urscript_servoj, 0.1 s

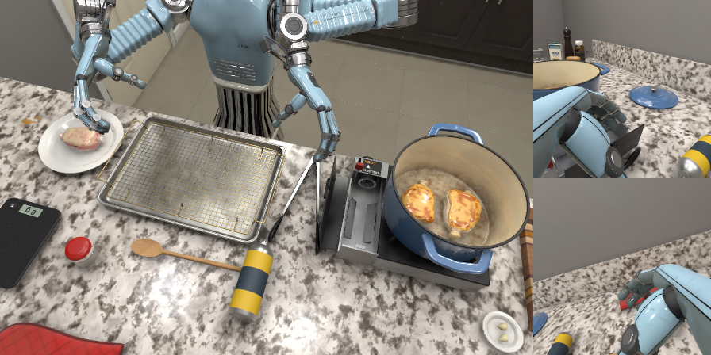R joints 67 47 -3 116 57 -87 88, 585 -78 307, 11 83 -55, 99 -14 -1, 108, tips 16 23 126, 25 155 127, 7 155 127, -11 156 122, -28 156 103. L joints 142 101 -112 137 60 -86 141, 514 305 234, 56 -34 -76, -49 -87 2, 108, tips 16 -23 126, 25 -155 127, 7 -155 127, -11 -156 122, -28 -156 103. Torso joints 327. Camera 1028 371 880, -51 -14 -85, -27 96 1
servoj([1.1683, 0.8210, -0.0546, 2.0196, 0.9999, -1.5247, 1.5292]) # right
rq_move(0) # right
set_thumb([0.016, 0.023, 0.126]) # right
set_index([0.025, 0.155, 0.127]) # right
set_middle([0.007, 0.155, 0.127]) # right
set_ring([-0.011, 0.156, 0.122]) # right
set_little([-0.028, 0.156, 0.103]) # right
servoj([2.4707, 1.7550, -1.9512, 2.3858, 1.0492, -1.4997, 2.4642]) # left
rq_move(0) # left
set_thumb([0.016, -0.023, 0.126]) # left
set_index([0.025, -0.155, 0.127]) # left
set_middle([0.007, -0.155, 0.127]) # left
set_ring([-0.011, -0.156, 0.122]) # left
set_little([-0.028, -0.156, 0.103]) # left
set_torso([0.327])

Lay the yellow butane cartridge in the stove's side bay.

servoj([2.4692, 1.7489, -1.9509, 2.3844, 1.0495, -1.5038, 2.4708]) # left
